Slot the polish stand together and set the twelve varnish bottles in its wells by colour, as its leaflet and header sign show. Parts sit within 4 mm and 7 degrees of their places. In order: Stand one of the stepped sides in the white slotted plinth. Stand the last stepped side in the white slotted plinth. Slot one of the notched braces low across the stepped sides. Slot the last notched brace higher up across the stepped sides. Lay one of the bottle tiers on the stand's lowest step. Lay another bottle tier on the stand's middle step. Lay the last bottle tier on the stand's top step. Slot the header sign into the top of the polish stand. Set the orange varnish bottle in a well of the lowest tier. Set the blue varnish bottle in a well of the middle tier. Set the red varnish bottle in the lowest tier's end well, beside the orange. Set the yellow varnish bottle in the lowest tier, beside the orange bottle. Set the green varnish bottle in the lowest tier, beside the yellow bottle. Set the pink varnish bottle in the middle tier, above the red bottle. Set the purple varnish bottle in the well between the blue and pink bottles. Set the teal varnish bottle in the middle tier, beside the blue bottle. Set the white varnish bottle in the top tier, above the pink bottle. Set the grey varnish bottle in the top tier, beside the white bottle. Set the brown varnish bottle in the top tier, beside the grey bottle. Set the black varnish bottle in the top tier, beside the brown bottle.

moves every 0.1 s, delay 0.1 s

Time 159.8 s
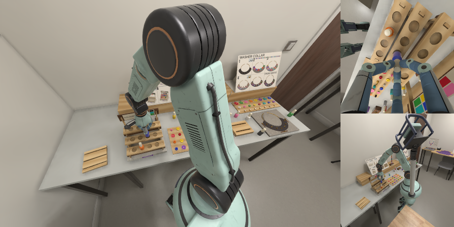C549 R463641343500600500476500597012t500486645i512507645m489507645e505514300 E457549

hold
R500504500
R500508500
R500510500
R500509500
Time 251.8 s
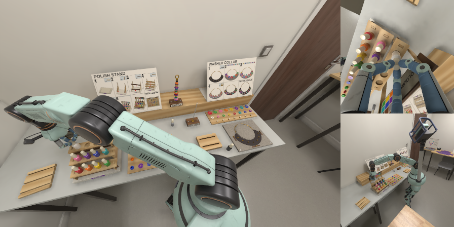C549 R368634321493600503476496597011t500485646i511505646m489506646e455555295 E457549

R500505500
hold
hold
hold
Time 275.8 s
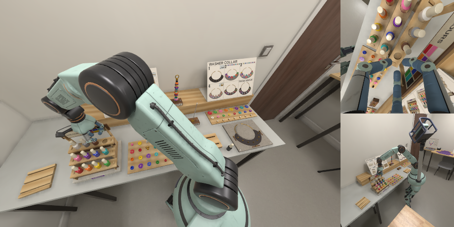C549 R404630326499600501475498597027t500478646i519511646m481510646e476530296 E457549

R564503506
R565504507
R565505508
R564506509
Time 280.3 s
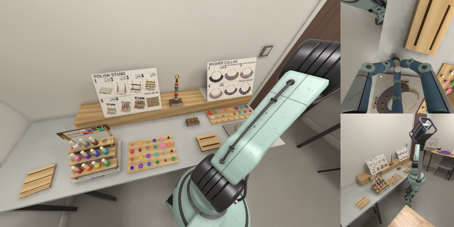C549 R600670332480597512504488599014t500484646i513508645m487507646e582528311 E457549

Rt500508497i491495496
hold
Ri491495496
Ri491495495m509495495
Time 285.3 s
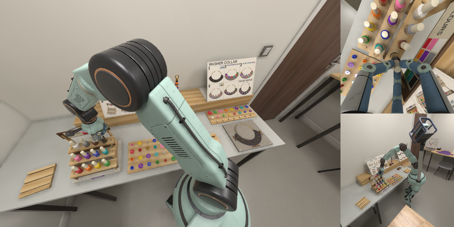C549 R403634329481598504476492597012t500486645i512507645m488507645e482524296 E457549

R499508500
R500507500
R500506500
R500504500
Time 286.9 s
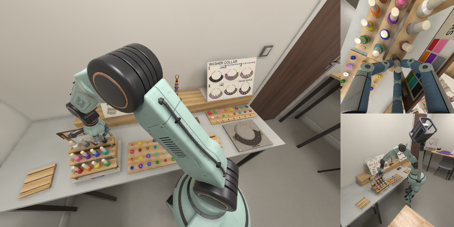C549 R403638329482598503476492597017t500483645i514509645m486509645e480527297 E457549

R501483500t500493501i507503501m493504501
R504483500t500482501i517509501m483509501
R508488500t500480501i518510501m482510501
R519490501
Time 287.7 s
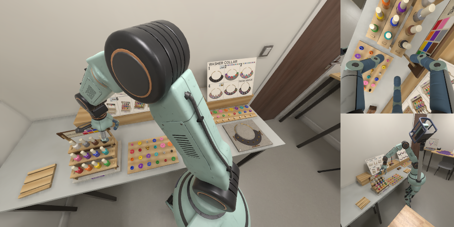C549 R418628331481598503476492597066t500459647i535520647m465521647e492518295 E457549

R528501531498500490500
R513508539498500490500
R504511542499501493500
R501511533
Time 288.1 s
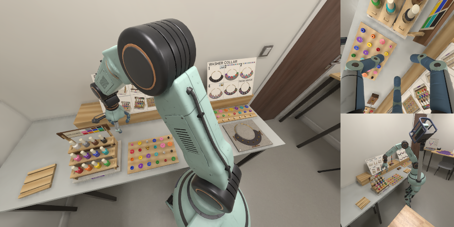C549 R429629345493600501475497597066t500459647i536521647m464521647e495518300 E457549

R500507522
R500503510
hold
hold
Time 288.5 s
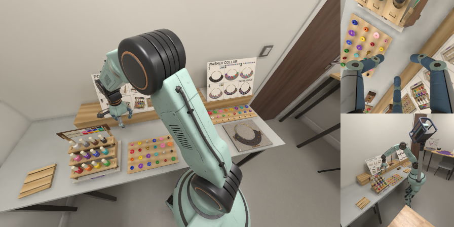C549 R429632353494600501476498597066t500459647i536521647m464521647e491523306 E457549

R500500500
hold
hold
hold
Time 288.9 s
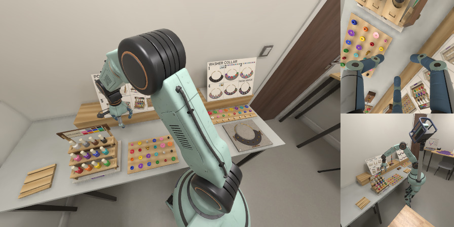C549 R429632353494600501476498597066t500459647i536521647m464521647e491523306 E457549

hold
hold
hold
hold
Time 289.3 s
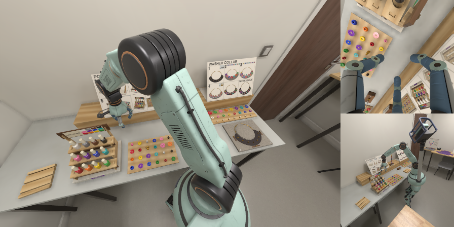C549 R429632353494600501476498597066t500459647i536521647m464521647e491523306 E457549

done
